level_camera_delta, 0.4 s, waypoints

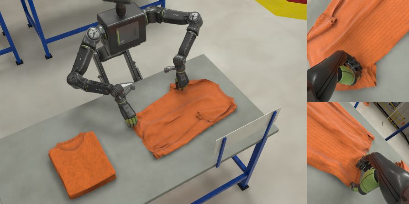R -156 1698 1271, 1 100 -1, 61 -1 -79, 48, tips 15 15 124, 21 79 125, 4 79 125, -13 79 122, -28 81 109. L 140 1689 1549, -21 91 37, -45 -42 79, 0, tips 16 -46 121, 22 -59 125, 4 -58 124, -13 -55 122, -27 -57 109. Base. Camera 1721, -1 77 64, 100 1 0

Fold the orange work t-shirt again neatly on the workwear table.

R500508500500500500501t500500500i500500500m500500500r500500500l500500500 L500500500t501491496i499510497m500501500r500499500l500500500 B500500500
